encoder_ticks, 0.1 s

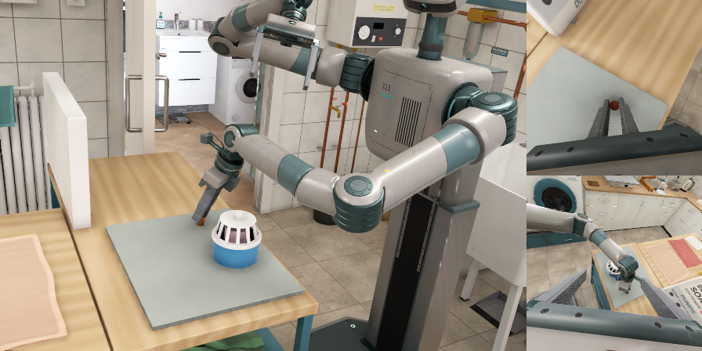R joints 96 49 -46 141 -81 88 37, 443 -131 408, 47 50 -73, 82 -56 15, 128. L joints 70 6 -78 88 -119 77 23, 632 -159 42, 22 -33 -92, -83 -56 0, 20. Torso joints 746. Camera 1203 948 703, -52 -76 -39, -84 53 9
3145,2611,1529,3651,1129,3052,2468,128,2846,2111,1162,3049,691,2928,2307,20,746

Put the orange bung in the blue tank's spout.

3145,2611,1529,3651,1129,3052,2468,128,2848,2110,1164,3048,694,2931,2307,0,746
